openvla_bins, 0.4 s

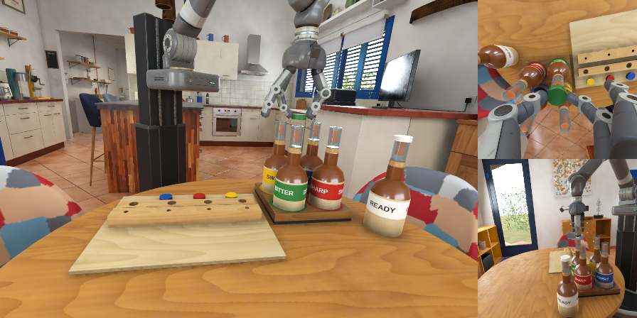R 169 -135 640, -3 96 26, -100 -4 4, 35, tips 0 -31 176, 30 94 176, 0 27 178, -30 94 177. Camera 348, 5 -96 -26

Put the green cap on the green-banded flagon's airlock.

127 141 131 127 128 127 33 128 128 128 128 128 128 128 128 128 128 128 128
